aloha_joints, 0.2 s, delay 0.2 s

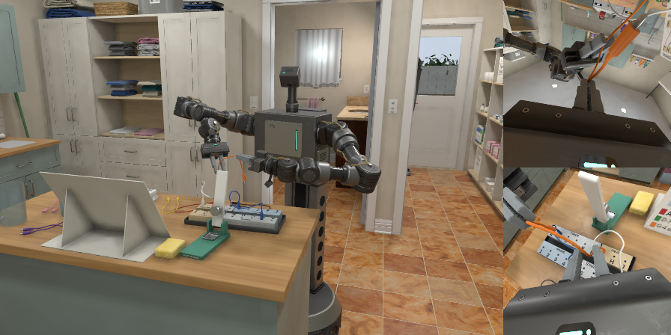R joints 109 24 -99 101 -43 -1 115, 607 0 213, 38 60 -70, 84 -54 0, 22. L joints 67 45 -64 100 -11 31 -102, 577 82 274, 11 -98 14, 99 11 0, 3. Torso joints 723. Base. Camera 1796 1044 631, -78 -58 -25, -60 80 0
[1.162, 0.778, -1.117, 1.752, -0.198, 0.546, -1.785, 0.03, 1.909, 0.422, -1.730, 1.761, -0.757, -0.009, 2.006, 0.20, 0.723, 0.000, 0.000, 0.000]

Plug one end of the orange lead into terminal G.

[1.162, 0.779, -1.116, 1.752, -0.197, 0.546, -1.784, 0.03, 1.824, 0.512, -1.639, 1.820, -0.564, 0.140, 1.762, 0.20, 0.723, 0.000, 0.000, 0.000]
